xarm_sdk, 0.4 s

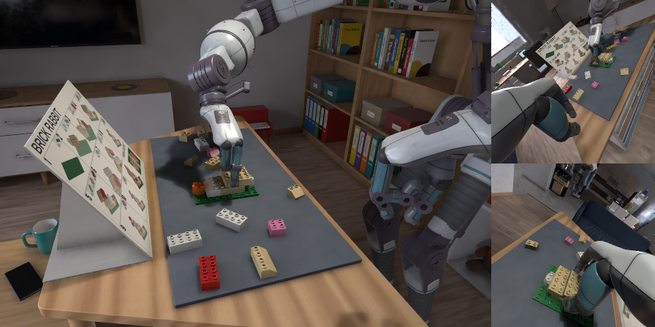R 663 -39 61, 0 2 -100, 6 100 2, 36, tips 21 19 153, 21 96 154, 9 55 79. L 510 353 178, 0 0 -100, -85 53 0, 3, tips 21 -41 153, 24 -75 155, 9 -54 93. Camera 864 662 471, -29 -84 -47, -95 32 1
right.set_servo_cartesian([663.5, -39.2, 61.2, 179.0, -0.2, 176.6])
right.set_gripper_position(258)
right.move_thumb(20.8, 19.1, 153.0)
right.move_index(21.3, 96.2, 154.4)
right.move_middle(8.8, 55.0, 79.3)
left.set_servo_cartesian([510.1, 352.8, 178.2, 179.9, -0.3, -122.3])
left.set_gripper_position(24)
left.move_thumb(21.4, -41.0, 153.5)
left.move_index(23.9, -75.4, 154.9)
left.move_middle(8.7, -54.1, 93.1)

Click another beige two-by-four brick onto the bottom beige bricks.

right.set_servo_cartesian([661.0, -41.7, 59.0, 179.0, -0.2, 176.6])
right.set_gripper_position(151)
right.move_thumb(23.2, 50.3, 146.9)
right.move_index(25.6, 65.3, 147.9)
right.move_middle(8.8, 55.1, 79.3)
left.set_servo_cartesian([510.2, 352.8, 177.9, 179.9, -0.3, -122.3])
left.set_gripper_position(25)
left.move_thumb(21.6, -40.3, 153.1)
left.move_index(23.9, -75.4, 154.7)
left.move_middle(8.7, -54.7, 92.8)
